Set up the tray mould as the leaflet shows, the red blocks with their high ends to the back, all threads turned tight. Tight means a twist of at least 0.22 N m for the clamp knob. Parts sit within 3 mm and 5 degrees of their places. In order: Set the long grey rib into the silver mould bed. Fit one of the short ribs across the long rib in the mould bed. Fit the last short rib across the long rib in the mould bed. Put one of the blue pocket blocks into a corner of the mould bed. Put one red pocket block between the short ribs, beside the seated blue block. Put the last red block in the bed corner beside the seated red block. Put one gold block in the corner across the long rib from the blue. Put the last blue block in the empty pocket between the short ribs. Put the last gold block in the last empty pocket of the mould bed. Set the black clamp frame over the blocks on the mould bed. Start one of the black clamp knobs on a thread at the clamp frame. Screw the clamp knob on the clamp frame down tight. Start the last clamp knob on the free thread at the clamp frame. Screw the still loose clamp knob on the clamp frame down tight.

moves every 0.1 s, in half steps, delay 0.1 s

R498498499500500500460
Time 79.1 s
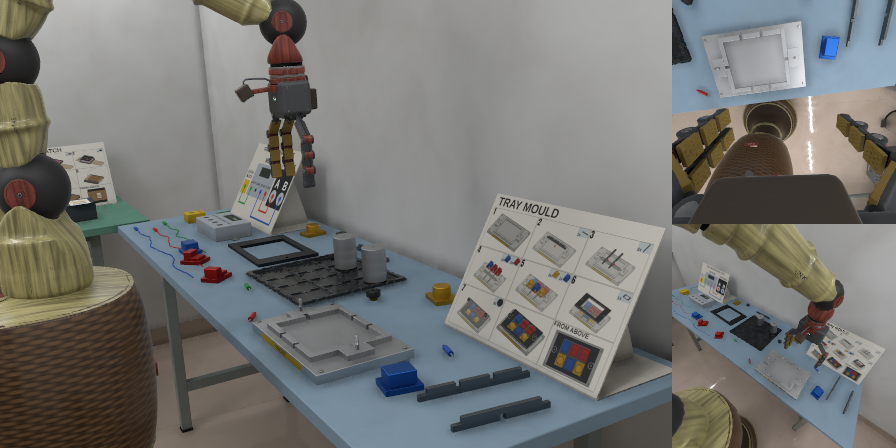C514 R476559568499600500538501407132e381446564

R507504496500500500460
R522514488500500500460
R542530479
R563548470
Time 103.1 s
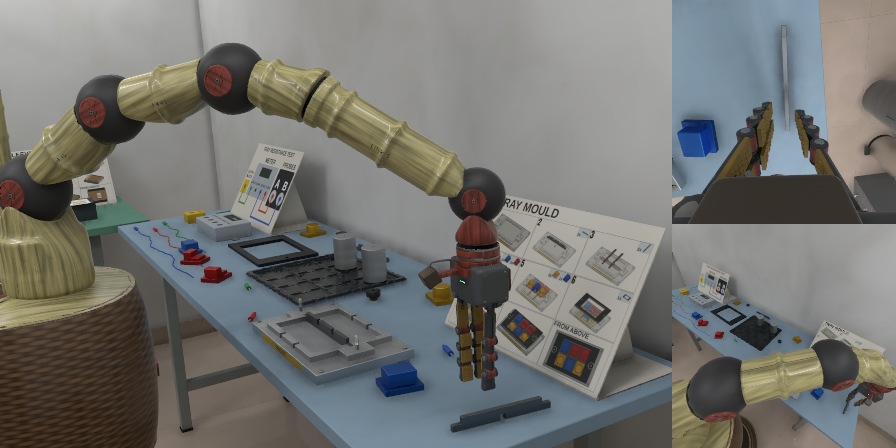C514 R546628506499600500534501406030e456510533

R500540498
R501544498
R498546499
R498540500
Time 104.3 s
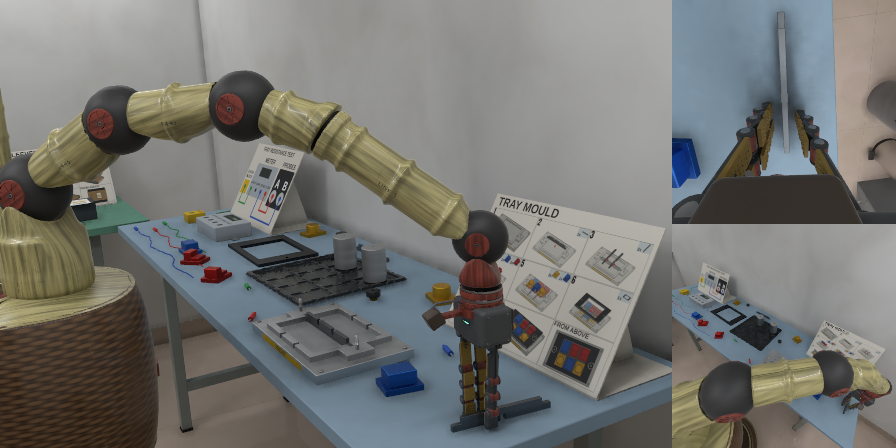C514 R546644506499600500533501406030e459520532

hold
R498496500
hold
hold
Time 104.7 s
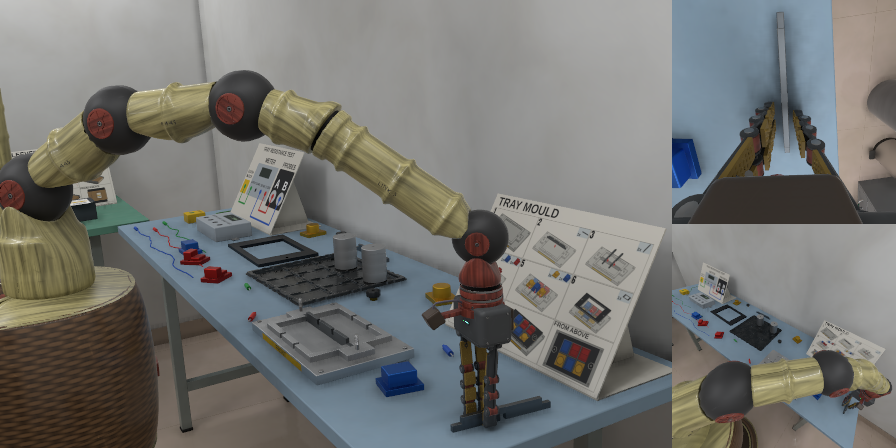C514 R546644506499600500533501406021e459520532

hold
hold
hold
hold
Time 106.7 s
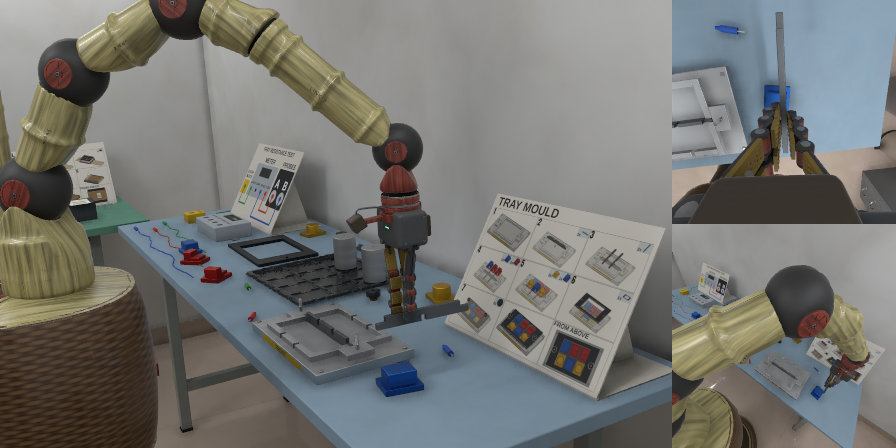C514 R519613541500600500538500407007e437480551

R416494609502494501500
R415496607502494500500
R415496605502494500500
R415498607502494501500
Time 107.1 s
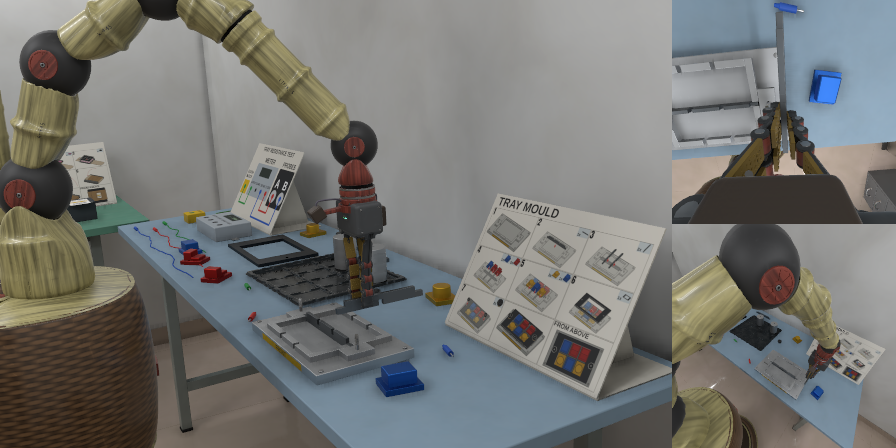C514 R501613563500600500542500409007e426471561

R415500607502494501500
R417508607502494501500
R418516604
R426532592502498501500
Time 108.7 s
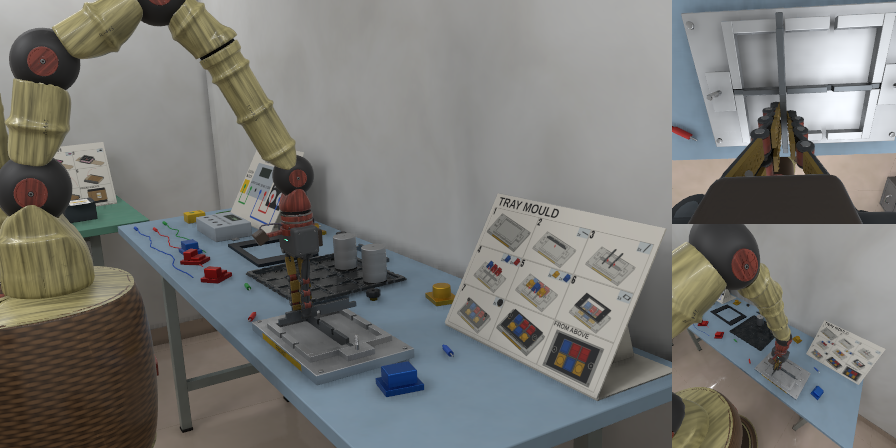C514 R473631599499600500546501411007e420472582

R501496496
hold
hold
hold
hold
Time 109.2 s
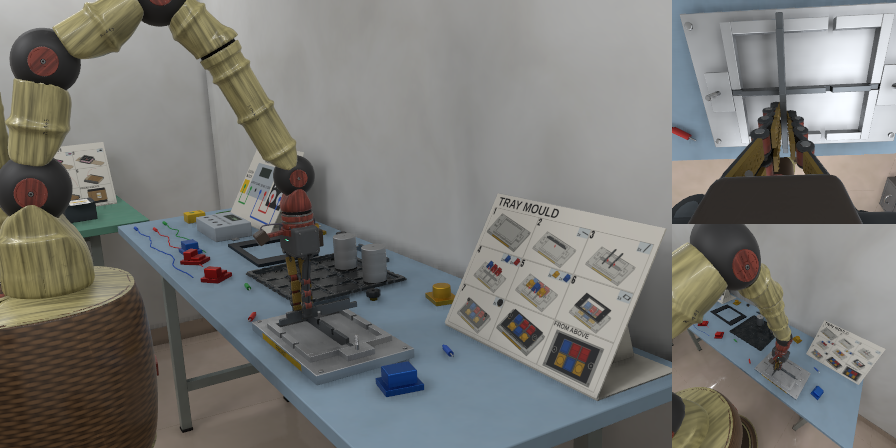C514 R473631599499600500546501411007e420472582

R500498498500498500500
R500502498
R500504498
R498506499
R498506499
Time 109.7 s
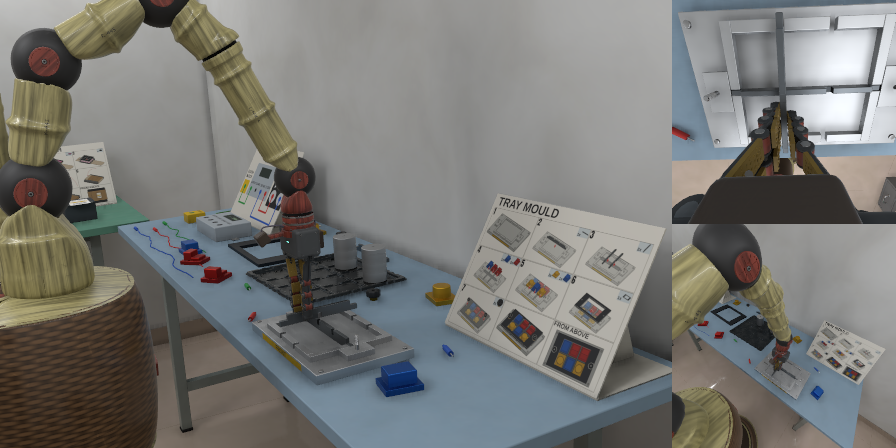C514 R473632599499600500546501411007e421473582

R500506498
R500506498
R500506498
R500506498
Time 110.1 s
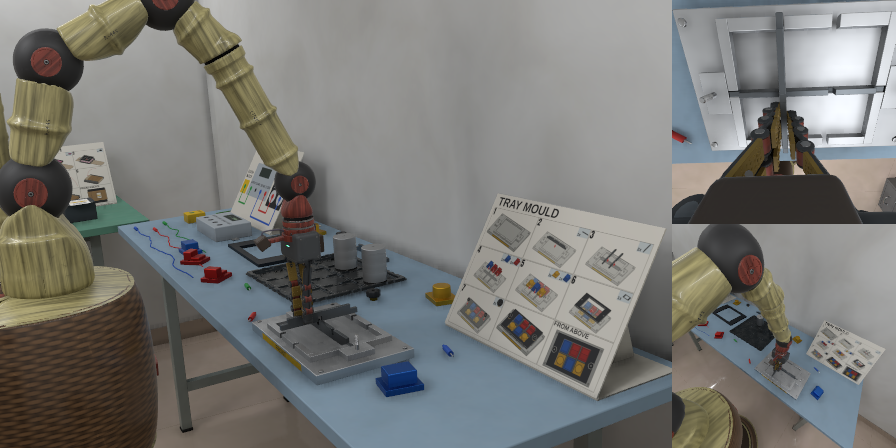C514 R473634599499600500546501411007e422474582

R498506499
R498506499
R498506499
R500508498
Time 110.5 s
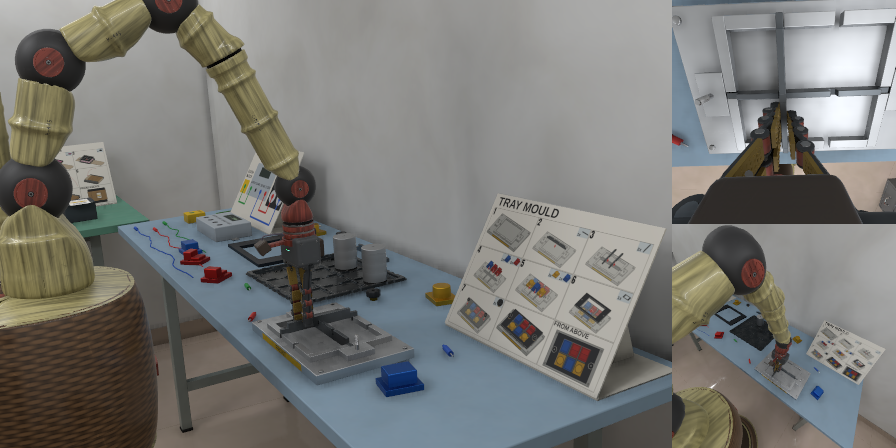C514 R473636599499600500546501411007e423475583

R500508498
R500506498
R500502498
hold
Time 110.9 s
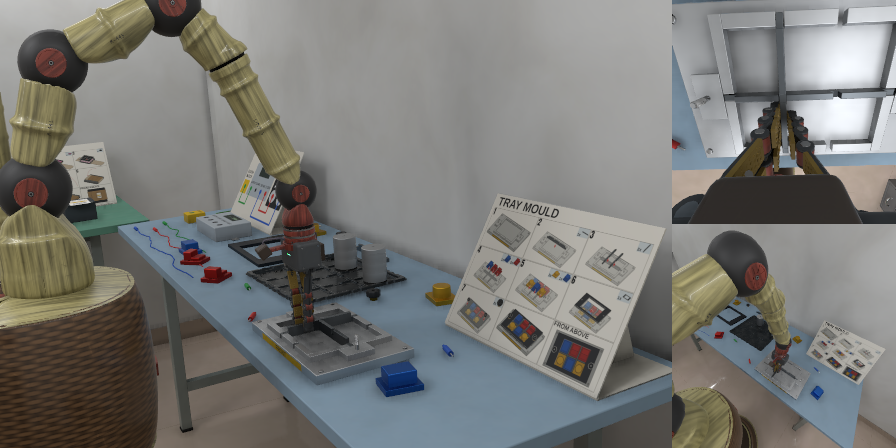C514 R473638599499600500546501411007e424477583

hold
R500496498
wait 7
R500496498500500500515
hold
hold
hold
hold
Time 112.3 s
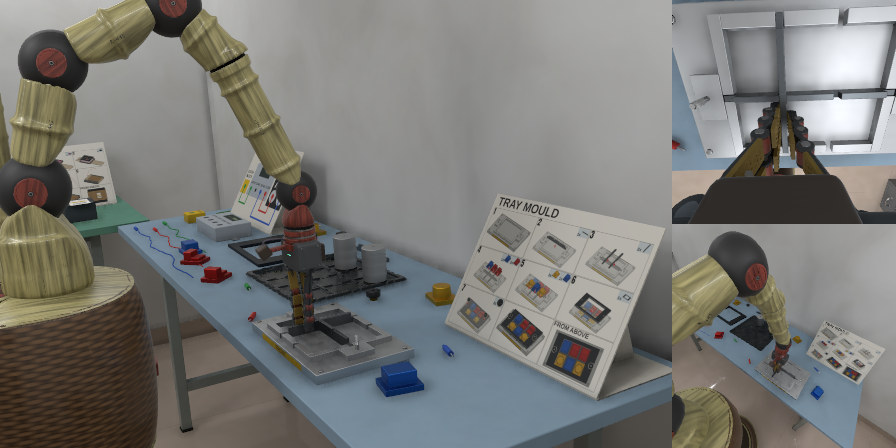C514 R473638599499600500546501411008e425477583

R498498499
hold
hold
hold
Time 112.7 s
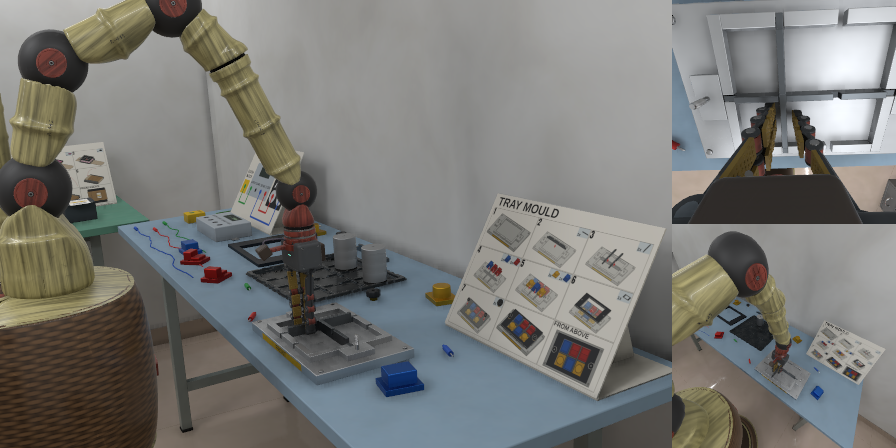C514 R473638599499600500546501411022e425477583

hold
R497478497
R497456497
R500428498
R498412499
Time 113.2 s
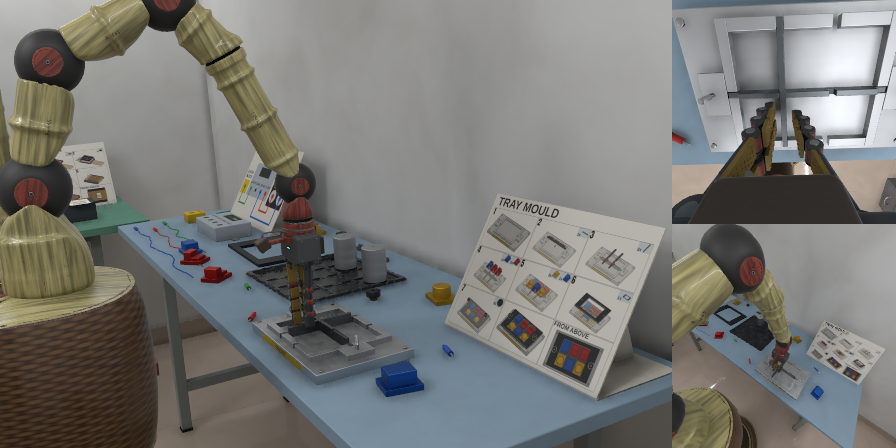C514 R473633599499600500546501411022e422474582

R500410498
R500424498
R501444498
R500462498
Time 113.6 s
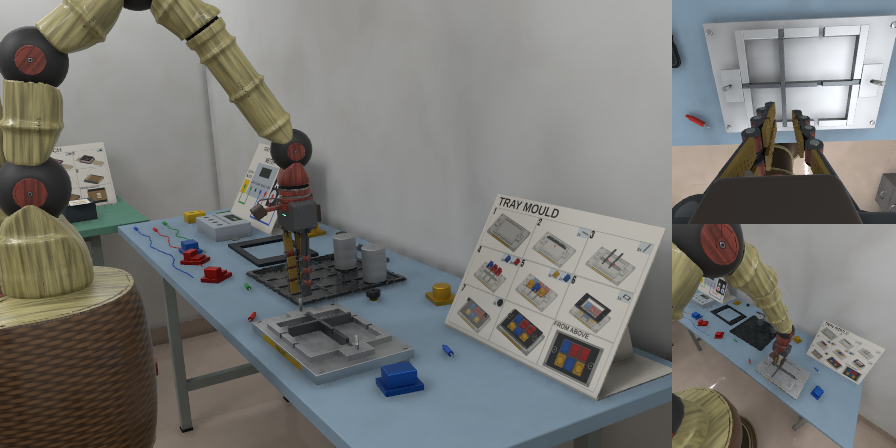C514 R473616599499600500546501411022e412465579

R500480498
hold
hold
hold
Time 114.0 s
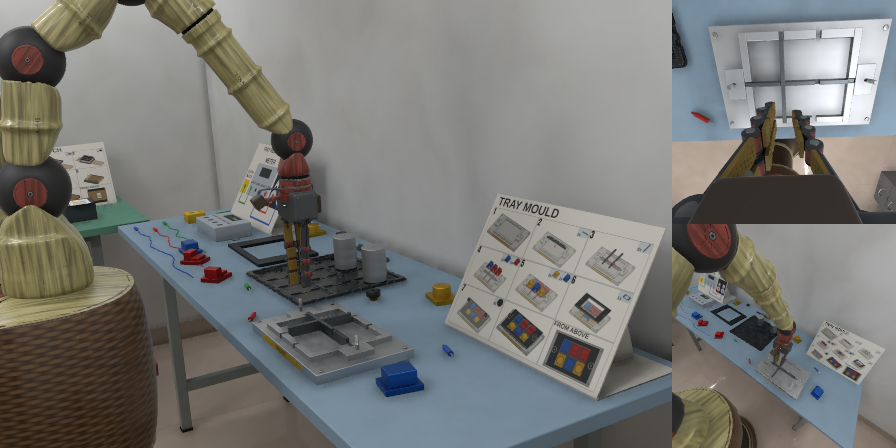C514 R473613599499600500546501411022e409463578

B500502500
B502509500
B504518500
B506528500
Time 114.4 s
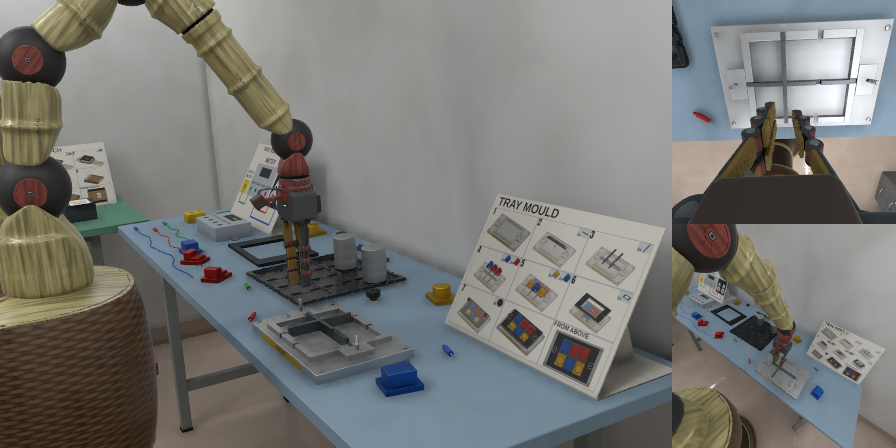C514 R473613601499600501546501411022e409463580

B508537500
B510546500
B512553500
B513559500
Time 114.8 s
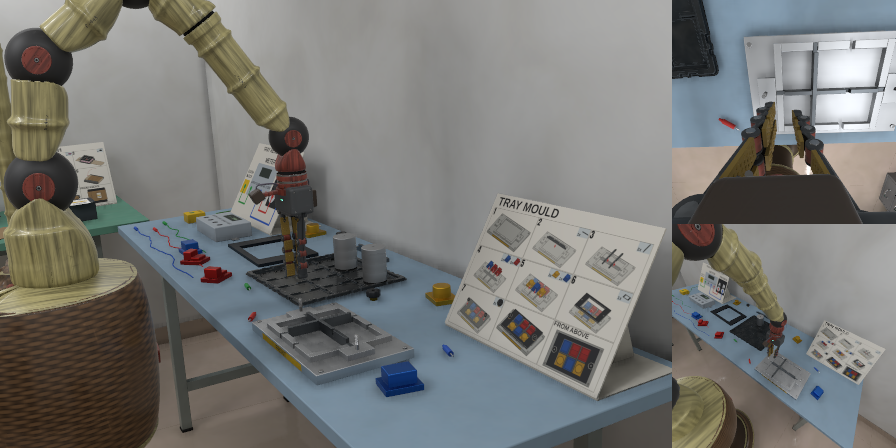C514 R470613618498600500546501411022e407463595

B514564500
B515568500
B515571500
B515571500
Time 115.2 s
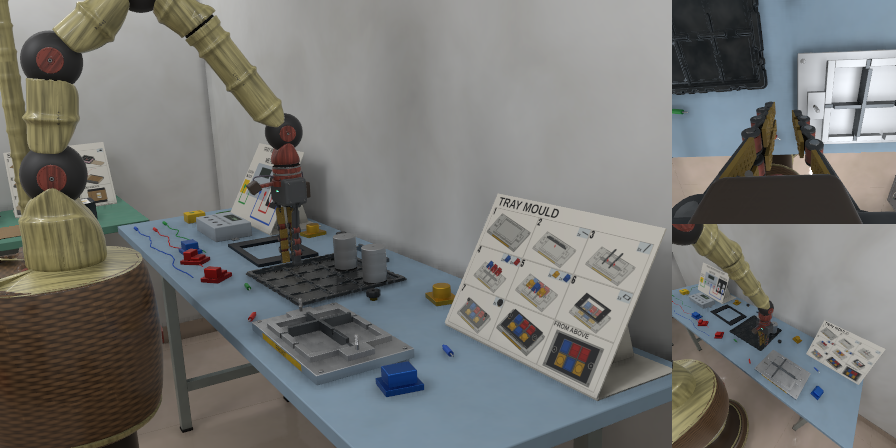C514 R465613645499600500546501411022e402463620

B515570500
B515568500
B514564500
B513558500
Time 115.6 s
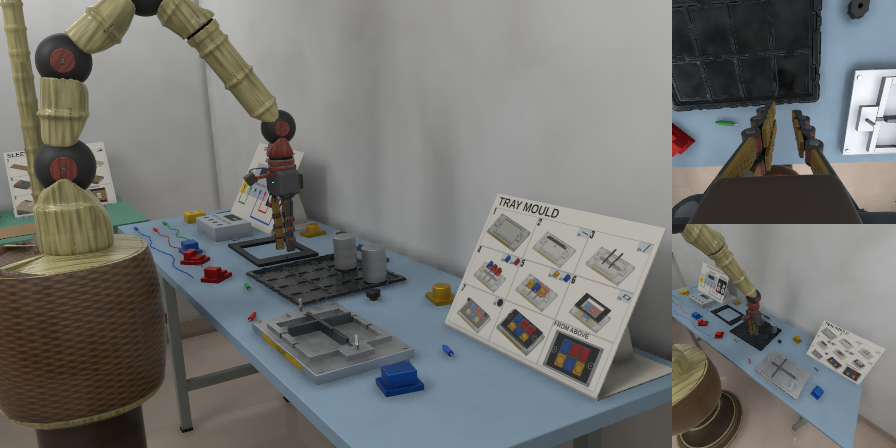C514 R460613674499600500546501411022e397463650

B511552500
R499498494500500500500 B510545500
B508536500
B506527500
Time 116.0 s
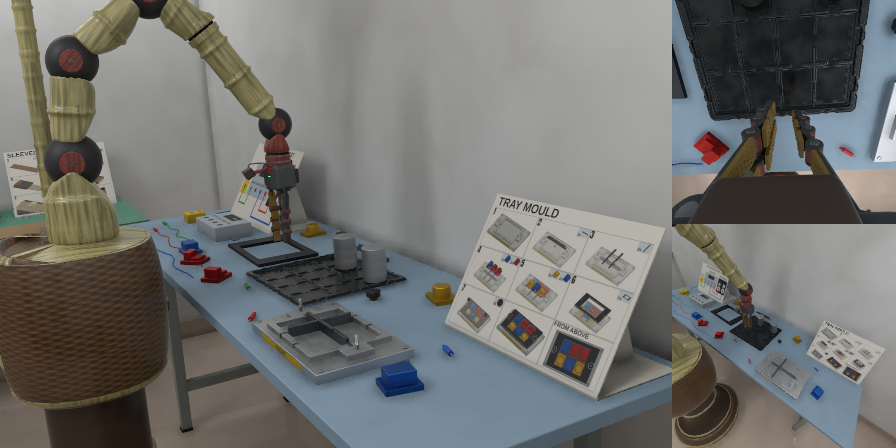C514 R457613695499600500546500411022e394463672

B504517500
R499496496 B502508500
hold
hold
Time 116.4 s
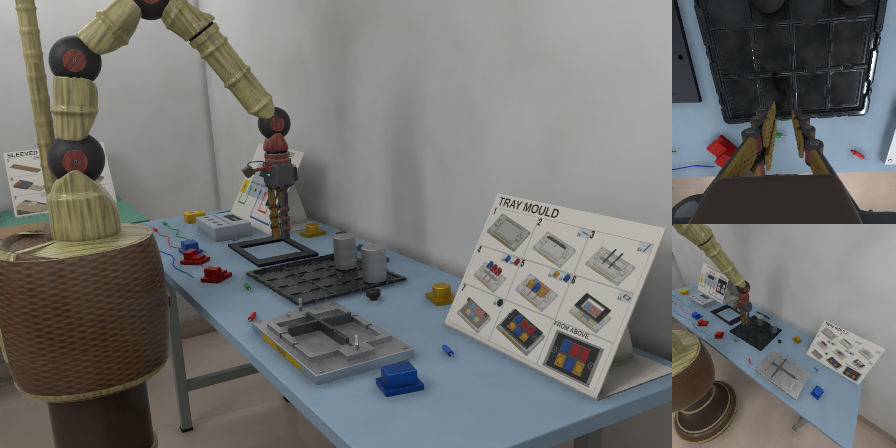C514 R456613701499600500546500411022e392463680

hold
hold
R510498514500502500508
R526498529500506500500
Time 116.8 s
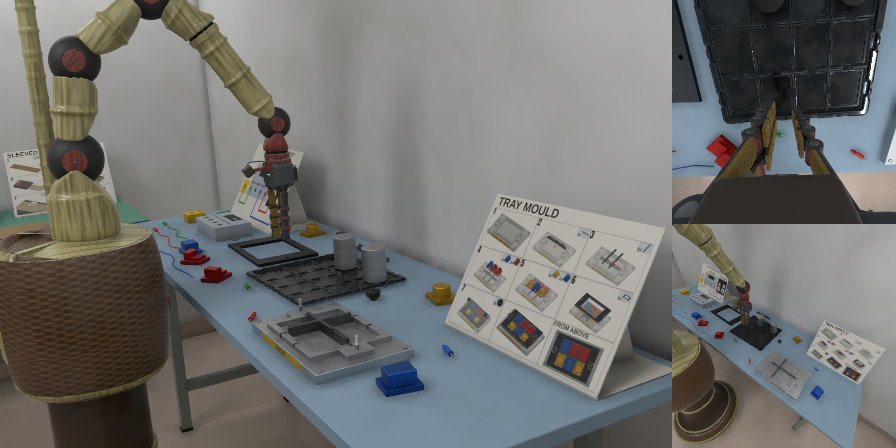C514 R456613701499600500546500411022e392463680

R543498549500516500500
R555498565500530500500
R563496573502548500500
R566496576502560500500
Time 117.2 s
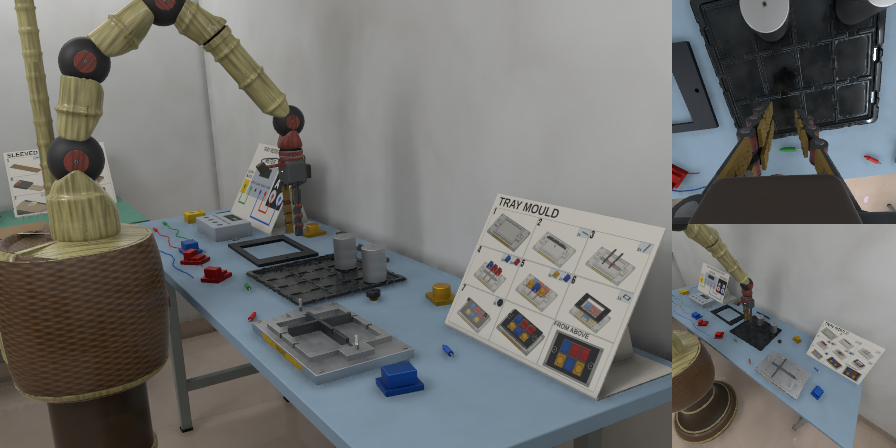C514 R466613712498600499532500405030e398467685

R566496576502566500500
R566496576501568498500
R566496576501568498500
R566496576501568498500
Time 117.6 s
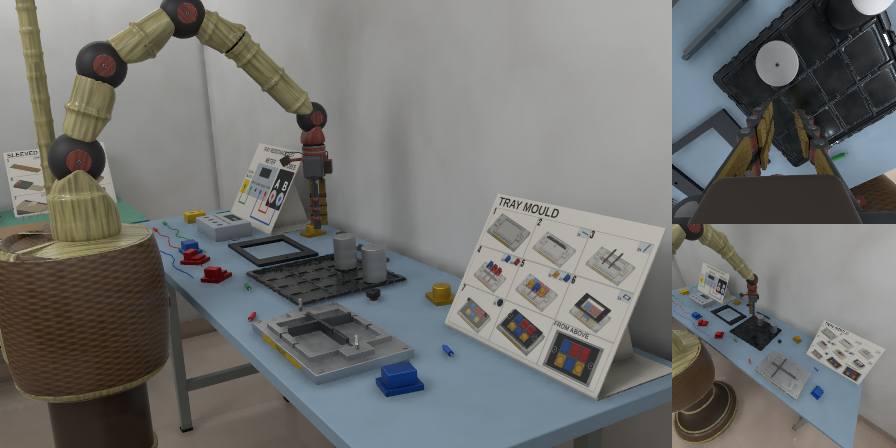C514 R480613729498600500485499401030e407474694

R568498576502568500500
R568502576502566500500
R568506574501566498500
R564512575501566498500
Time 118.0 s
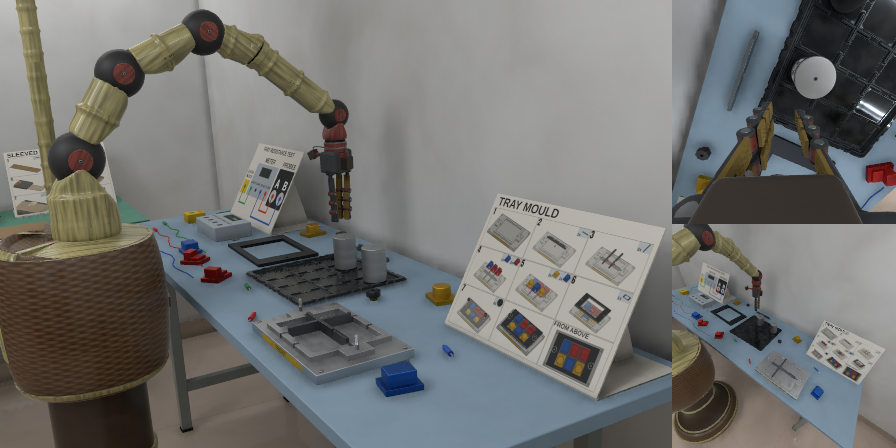C514 R494614746498600500440499420030e416484703

R561520572501558498500
R557530564501548498500
R543540549501530498500
R528542532501516498500
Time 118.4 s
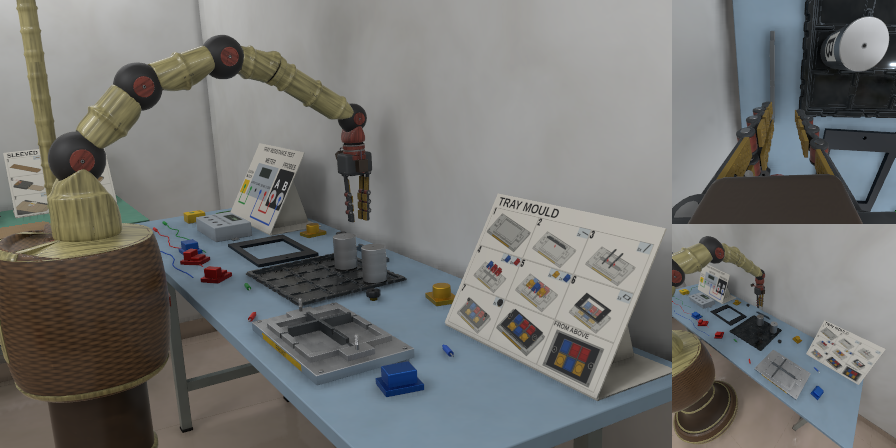C514 R507620761498600500414498449030e425500712

R514534515
R505524503
R500512498
hold
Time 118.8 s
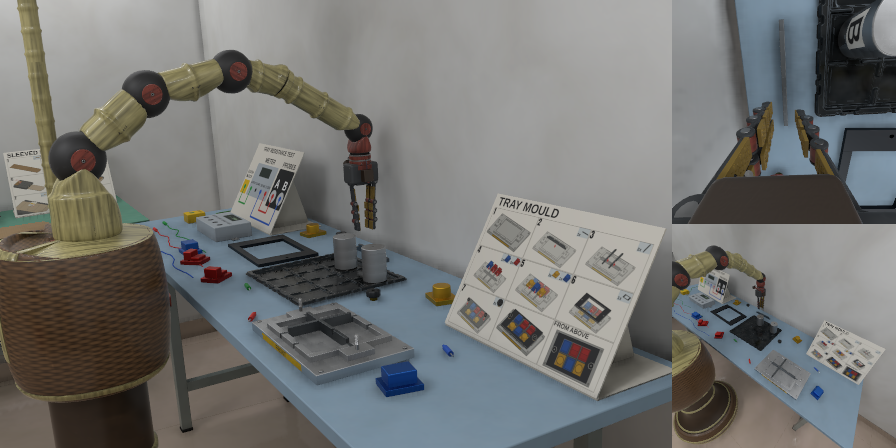C514 R510627764499600500412499452030e429509715

hold
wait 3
R497494497
hold
hold
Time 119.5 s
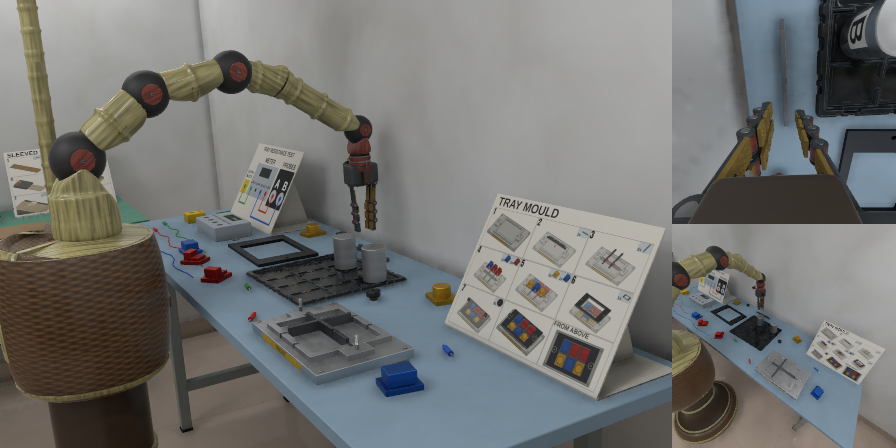C514 R510627764499600500412499452030e429509715

R497496497
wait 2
R500510492
R501524485
R502542483
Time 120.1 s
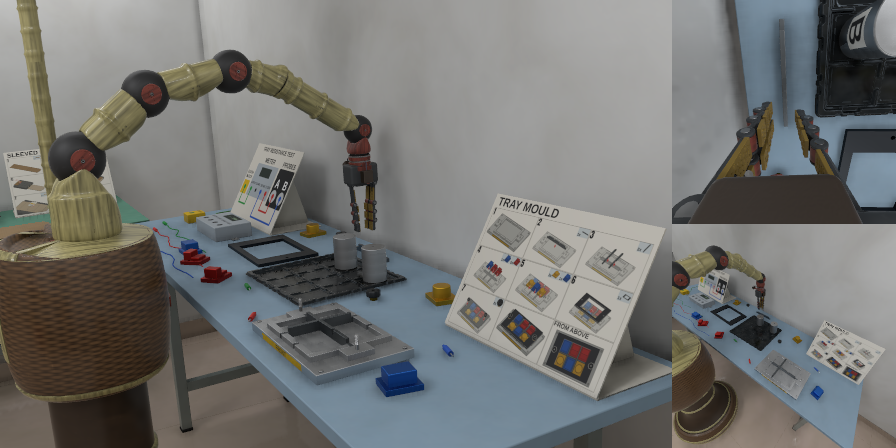C514 R510628764499600500412500452030e429509715

R503548485
R500552490
R499544494
R497532497
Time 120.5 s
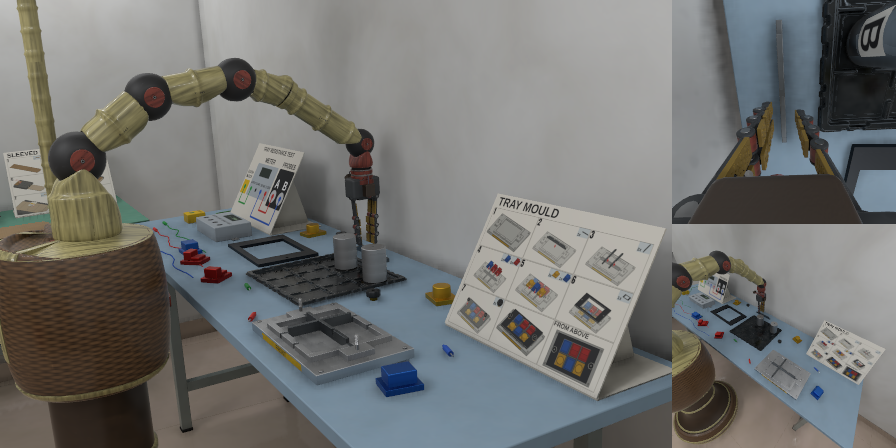C514 R510638761499600500412499452030e431515715

R498520499
R500508498
hold
hold
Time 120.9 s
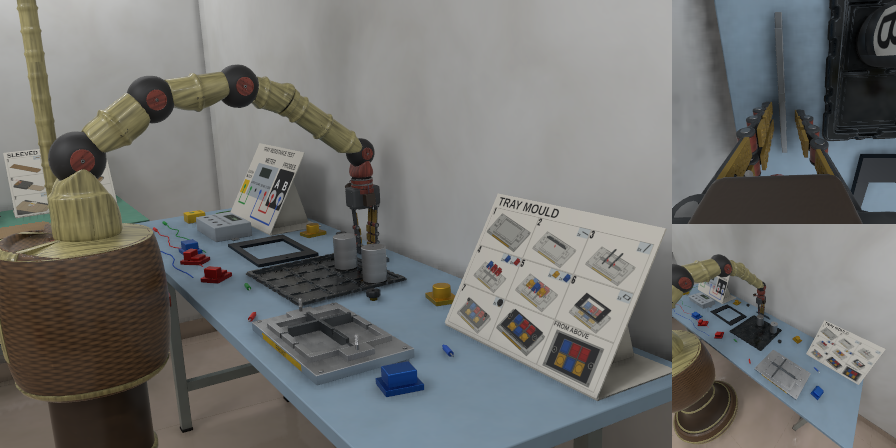C514 R510644761499600500412499452030e432518716

R497496497500500500470
hold
hold
hold
hold
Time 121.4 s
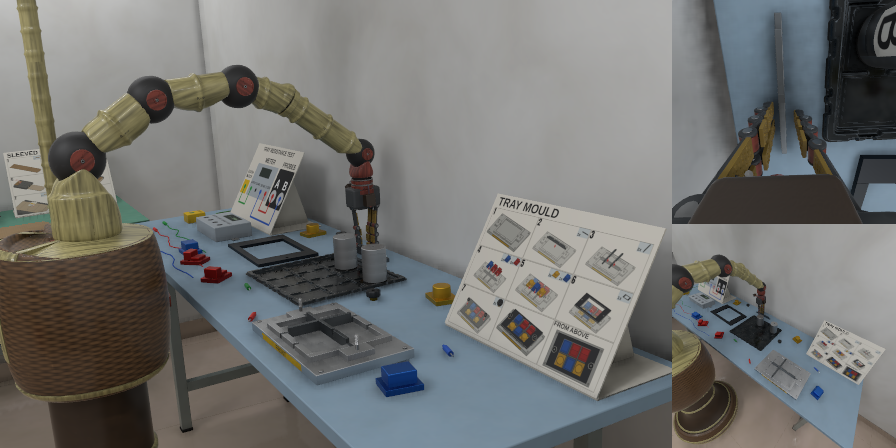C514 R510644761499600500412499452024e432518716

hold
hold
hold
hold
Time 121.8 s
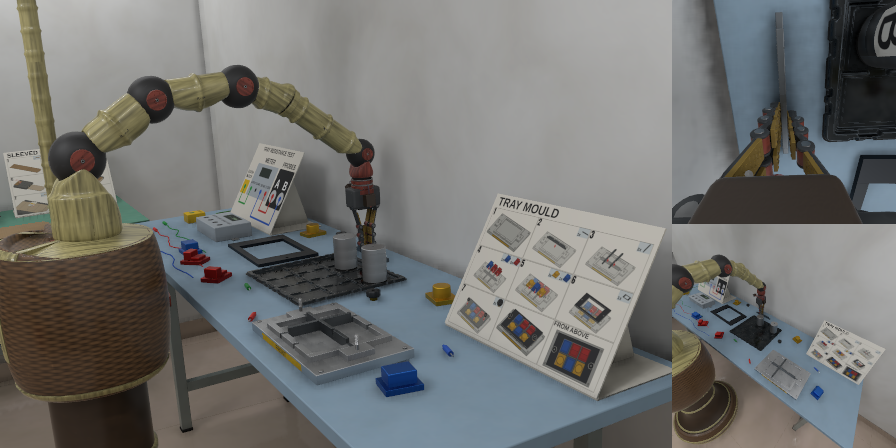C514 R510644761499600500412499452008e432518716

hold
hold
hold
R500476498
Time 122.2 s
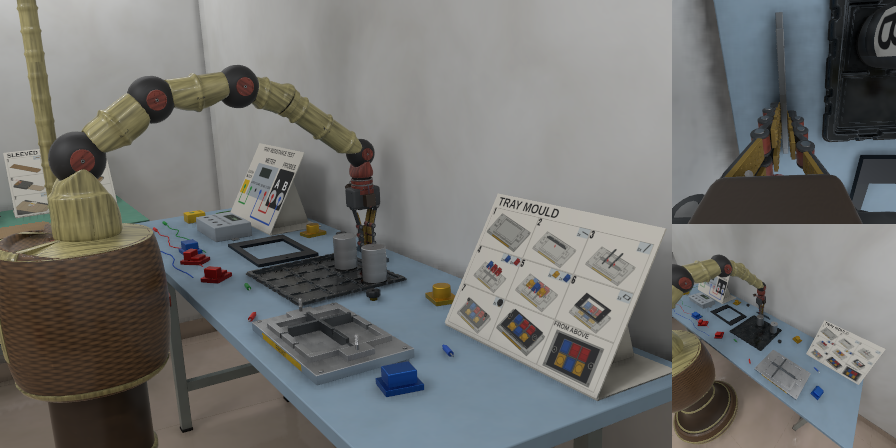C514 R510644761499600500412499452007e432518716

R499452496
R499416488
R494396475
R489390447
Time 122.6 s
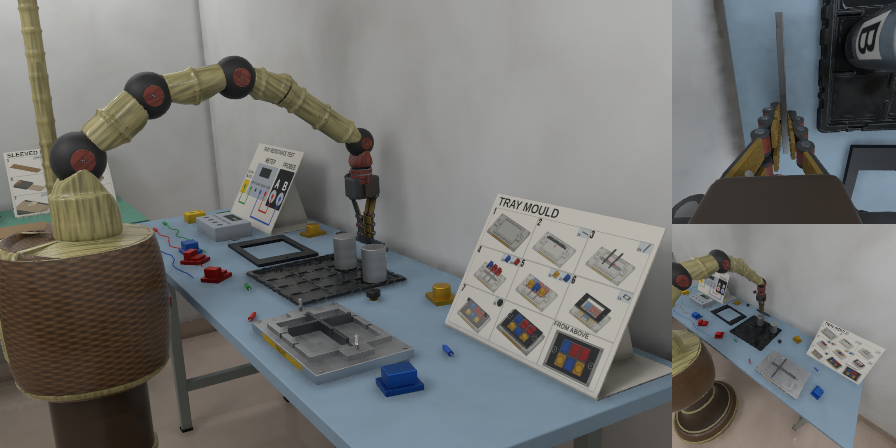C514 R510633760499600501412500452007e431512714

R484400419500496500500
R480422394500490502500
R478444378499482502500
R475470366497474503500
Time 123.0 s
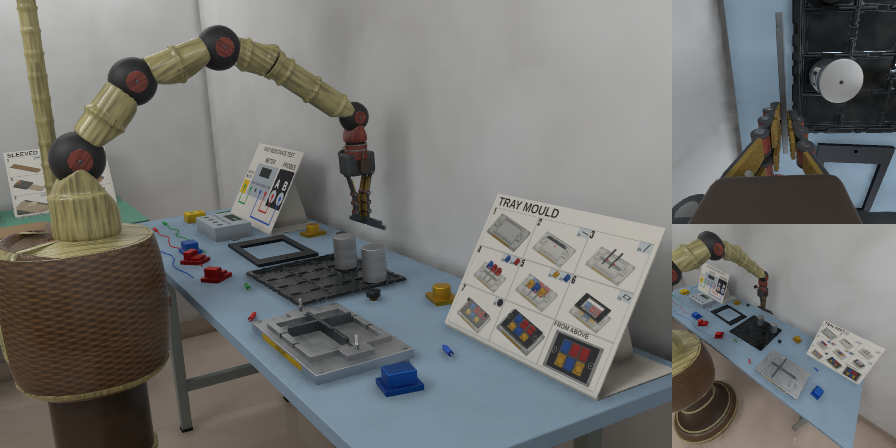C514 R507615743500600502415501448007e425494704

R477482364498466500500
R475492362498460500500
R475494362498456500500
R475496362498456500500
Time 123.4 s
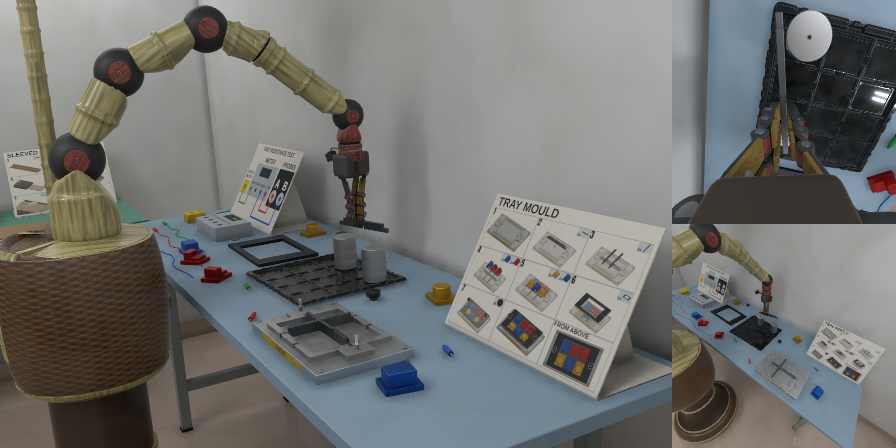C514 R502613715499600502430501428007e420483690

R475496362498456500500
R475496364498456500500
R473496365496456501500
R473498365496456499500
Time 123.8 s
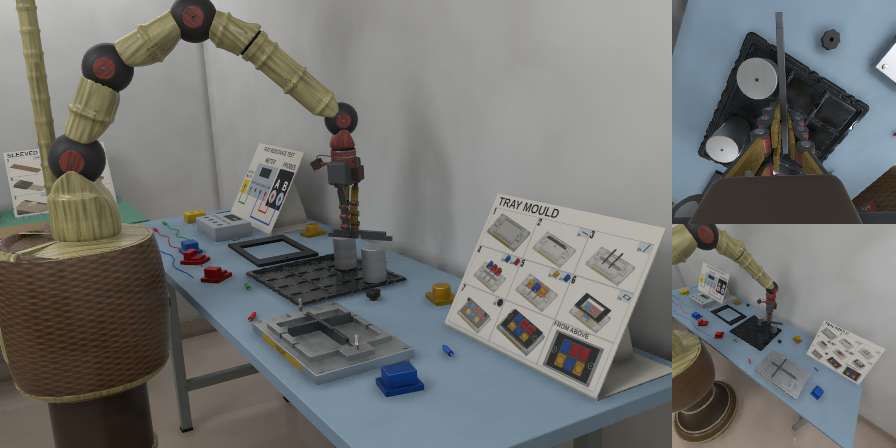C514 R498613687499600502456501410007e417477676

R475496364498456499500
R473496365498456500500
R473496365498456500500
R474496366498456500500
